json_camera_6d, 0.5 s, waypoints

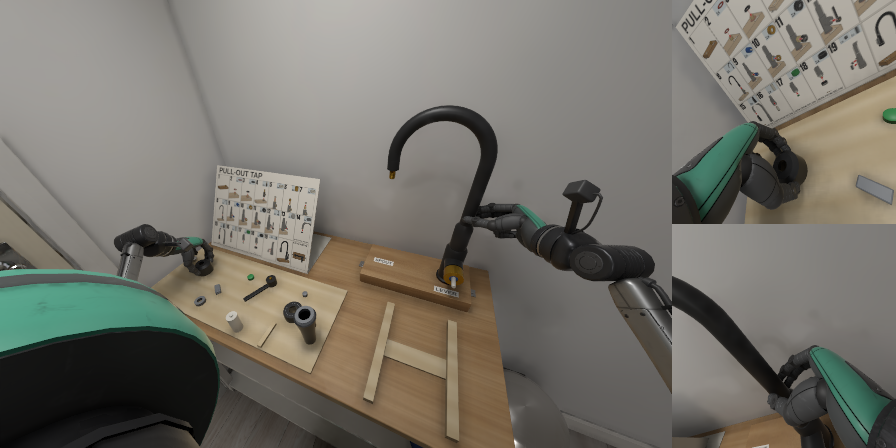R 309 -11 508, -66 -1 75, 66 -48 58, 19, tips 23 31 123, 23 66 125, 6 64 125, -10 43 56, -22 42 51. L -430 132 724, 5 81 59, -15 59 -80, 41, tips 15 -18 124, 24 -73 125, 7 -74 125, -10 -41 57, -21 -41 52. Base. Head 32 31. Camera 1340, -5 -81 -59
{"right": {"position": [0.309, -0.011, 0.508], "rotation": [-0.357, -0.877, -0.321, 0.660, -0.480, 0.578], "gripper": 0.019, "thumb": [0.023, 0.031, 0.123], "index": [0.023, 0.066, 0.125], "middle": [0.006, 0.064, 0.125], "ring": [-0.010, 0.043, 0.056], "little": [-0.022, 0.042, 0.051]}, "left": {"position": [-0.430, 0.132, 0.724], "rotation": [0.988, 0.047, -0.147, -0.147, 0.586, -0.797], "gripper": 0.041, "thumb": [0.015, -0.018, 0.124], "index": [0.024, -0.073, 0.125], "middle": [0.007, -0.074, 0.125], "ring": [-0.010, -0.041, 0.057], "little": [-0.021, -0.041, 0.052]}, "base": [0.000, 0.000, 0.000], "head": [0.566, 0.547]}

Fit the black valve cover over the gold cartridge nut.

{"right": {"position": [0.309, -0.012, 0.510], "rotation": [-0.351, -0.881, -0.317, 0.662, -0.473, 0.582], "gripper": 0.004, "thumb": [0.027, 0.066, 0.106], "index": [0.020, 0.047, 0.119], "middle": [0.006, 0.047, 0.117], "ring": [-0.010, 0.043, 0.056], "little": [-0.021, 0.042, 0.051]}, "left": {"position": [-0.387, 0.108, 0.692], "rotation": [0.957, 0.216, -0.194, -0.283, 0.540, -0.793], "gripper": 0.026, "thumb": [0.018, -0.042, 0.119], "index": [0.022, -0.062, 0.123], "middle": [0.006, -0.061, 0.121], "ring": [-0.011, -0.042, 0.057], "little": [-0.021, -0.041, 0.052]}, "base": [0.000, 0.000, 0.000], "head": [0.566, 0.547]}
